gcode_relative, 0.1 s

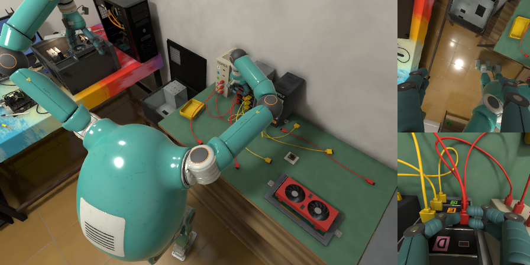R 638 -193 903, 14 -6 -99, 27 96 -3, 9, tips 0 -13 129, 12 12 129, -12 14 130. L 329 389 1221, 0 0 -100, 0 -100 0, 126, tips 0 75 145, 12 -74 147, -12 -74 147. Base. Camera -250 -402 1722, 55 28 -79, 41 -91 -4

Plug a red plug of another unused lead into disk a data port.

T1 G91 G1 X0.0 Y0.0 Z0.0 A0.0 B0.0 C0.0 S13.2
T1 M100 (thumb) 0.0 -1.3 0.0
T1 M100 (index) 0.0 1.1 1.0
T1 M100 (middle) 0.0 2.1 0.0
